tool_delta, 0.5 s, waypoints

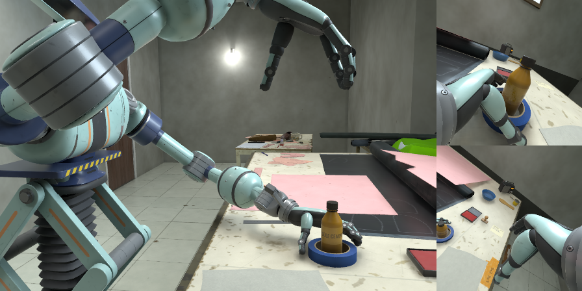R 132 -18 548, 0 100 0, 98 0 -18, 96, tips 15 -12 123, 21 106 124, 4 106 125, -13 107 122. L 261 363 804, 15 53 -84, -98 18 -6, 96, tips 15 24 117, 21 -115 120, 4 -118 119, -12 -118 115. Camera 391, 0 14 99, 100 3 0

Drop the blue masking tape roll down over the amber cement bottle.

R501500499500500500500 L519497436500500499500t500512490i500485487m500488490r500488490
